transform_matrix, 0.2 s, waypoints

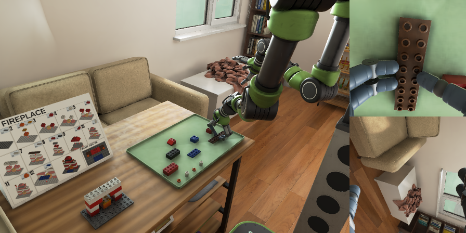R 538 -411 269, 83 -23 -50, 51 -4 86, 126, tips 0 -75 146, 12 74 147, -12 74 147. L 431 -112 12, 0 1 -100, 100 1 0, 21, tips 0 19 129, 12 -19 131, -12 -19 130. Base. Camera -146 858 751, 58 -64 -50, -72 -69 4
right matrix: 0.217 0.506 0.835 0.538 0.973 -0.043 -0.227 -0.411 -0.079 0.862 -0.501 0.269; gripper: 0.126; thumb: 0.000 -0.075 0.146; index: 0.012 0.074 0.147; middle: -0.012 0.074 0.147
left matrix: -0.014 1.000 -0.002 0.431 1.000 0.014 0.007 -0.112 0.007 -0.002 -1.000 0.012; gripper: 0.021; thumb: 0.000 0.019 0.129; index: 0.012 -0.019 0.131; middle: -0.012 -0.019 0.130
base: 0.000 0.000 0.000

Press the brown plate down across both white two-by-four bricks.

right matrix: 0.217 0.506 0.835 0.538 0.973 -0.043 -0.227 -0.411 -0.079 0.861 -0.502 0.269
left matrix: -0.014 1.000 -0.002 0.431 1.000 0.014 0.007 -0.112 0.007 -0.002 -1.000 0.024; gripper: 0.006; thumb: 0.000 0.016 0.127; index: 0.012 -0.017 0.130; middle: -0.012 -0.017 0.129
